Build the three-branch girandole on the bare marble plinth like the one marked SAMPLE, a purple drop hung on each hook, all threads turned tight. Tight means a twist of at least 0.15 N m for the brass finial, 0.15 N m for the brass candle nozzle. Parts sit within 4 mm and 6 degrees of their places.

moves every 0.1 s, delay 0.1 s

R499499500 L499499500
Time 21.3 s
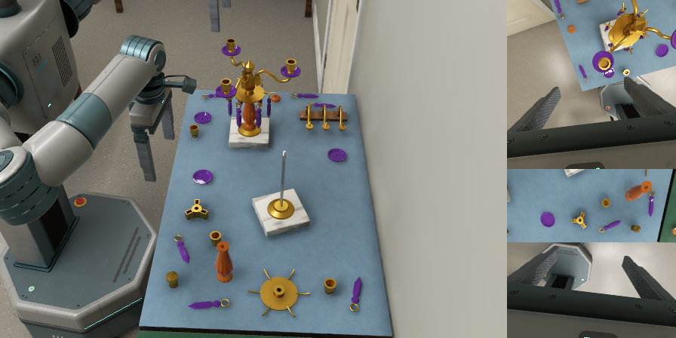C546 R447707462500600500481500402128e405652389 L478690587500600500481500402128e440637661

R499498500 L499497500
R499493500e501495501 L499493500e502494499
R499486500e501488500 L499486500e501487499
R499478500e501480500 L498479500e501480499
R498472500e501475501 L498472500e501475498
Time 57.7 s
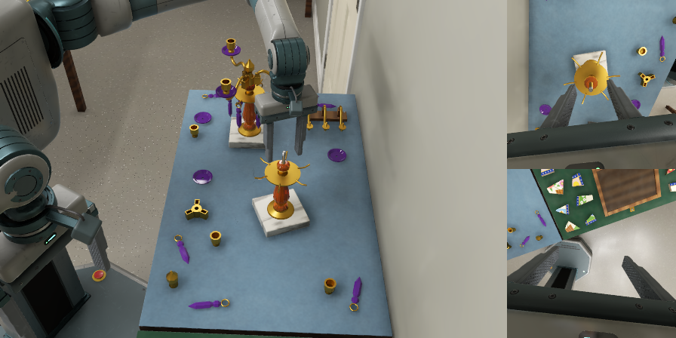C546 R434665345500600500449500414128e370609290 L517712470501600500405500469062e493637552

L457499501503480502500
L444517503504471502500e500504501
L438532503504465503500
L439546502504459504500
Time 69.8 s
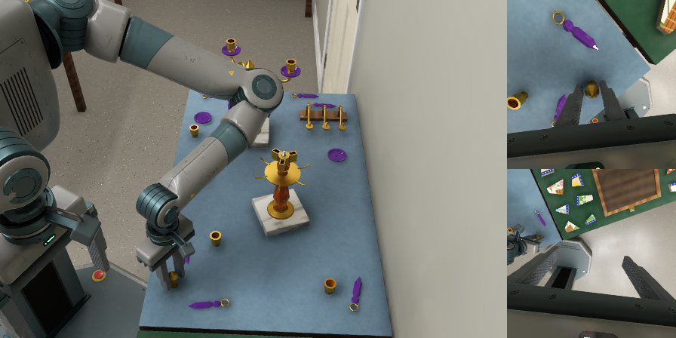C546 R434665344500600500449500414128e370609290 L452766418500600500436500423027e501680485

hold
L500493501500499500500
L501483502500497500492e504489499
L507469506500492500500e508480506
L516456515500484500500
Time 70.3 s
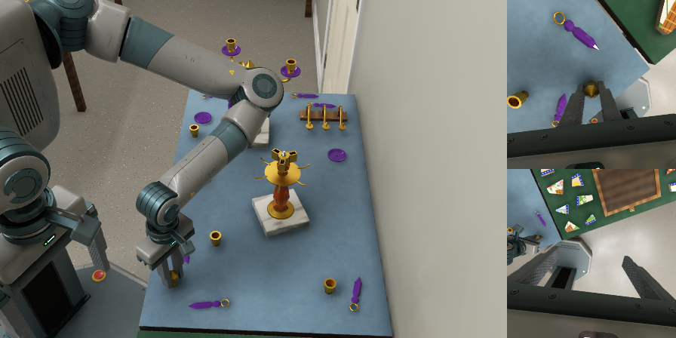C546 R434665344500600500449500414128e370609290 L452764418500600500437500422027e501679485

L528448526500475500500
L538446534500468500500
L545447540500463500500
L548449543501459500500e504462566
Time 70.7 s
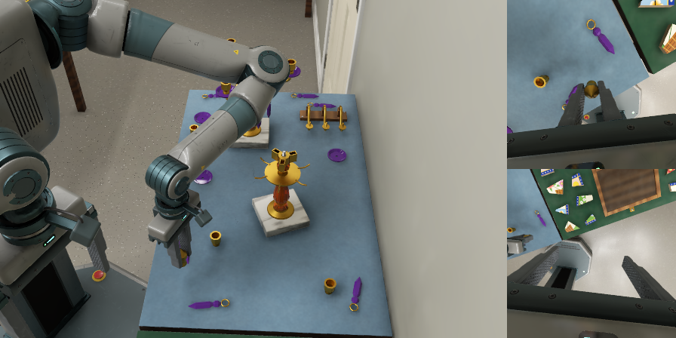C546 R434665344500600500449500414128e370609290 L460749425500600499457499410027e505670496

L550451545501457500500e499461567
L551452544501456500500
L551452543500455500500
L550451543500455500500
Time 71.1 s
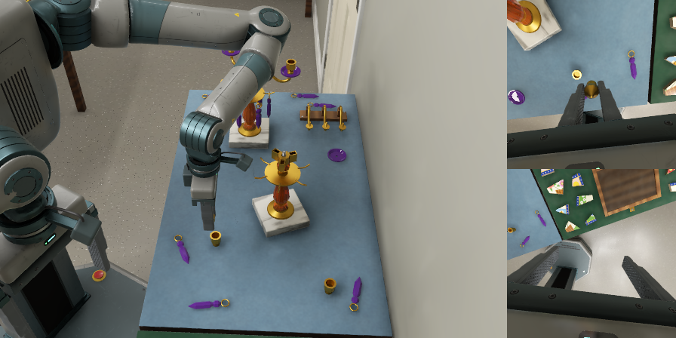C546 R434665344500600500449500414128e370609290 L477733439500600500503500400027e505657518

L550449542500455499500
L550448541500456499500
L551450541500458500500
L553453542501460500500
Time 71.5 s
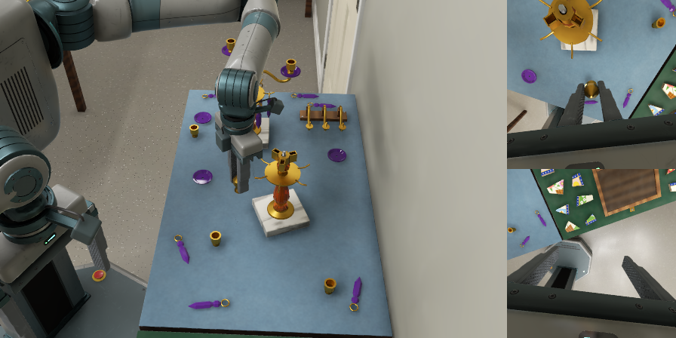C546 R434665345500600500449500414128e370609290 L494716452500600499553500415027e501647537

L551461541501464500500e484480532
L546471538501471500500e487483524
L536484530500479499500e489491518
L524498520500486499500
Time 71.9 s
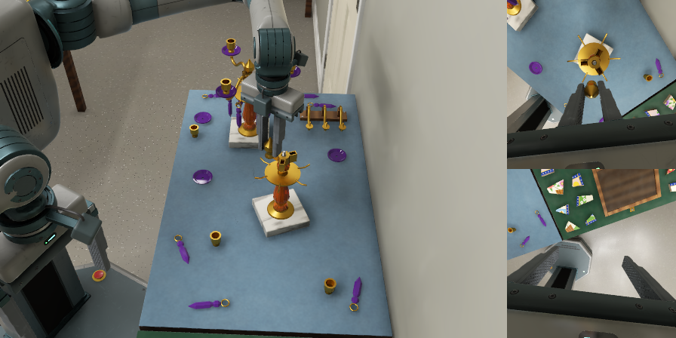C546 R434665345500600500449500414128e370609290 L511703465499600500583500444027e495640549

L513506511
hold
hold
hold
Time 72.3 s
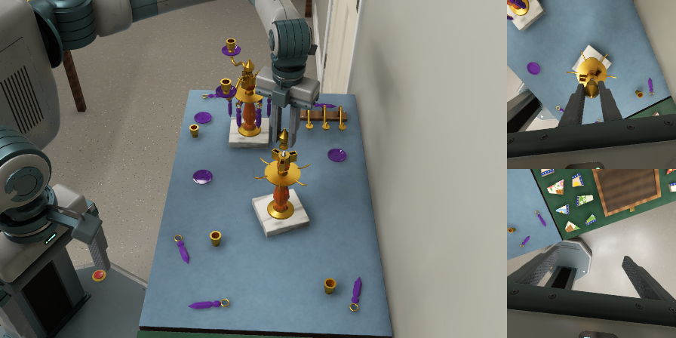C546 R434665345500600500449500414128e370609290 L518704471500600500589500455027e493640552

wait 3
L498498499
hold
hold
L498498499
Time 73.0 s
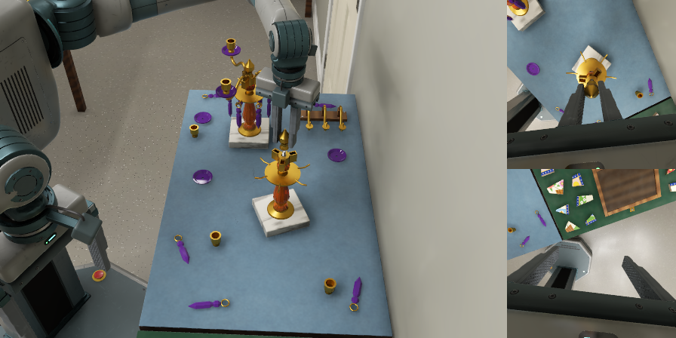C546 R434665345500600500449500414128e370609290 L518704471500600500589500455027e493640552

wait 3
L499503501500499500500
L499507502
L499510502
L499510501
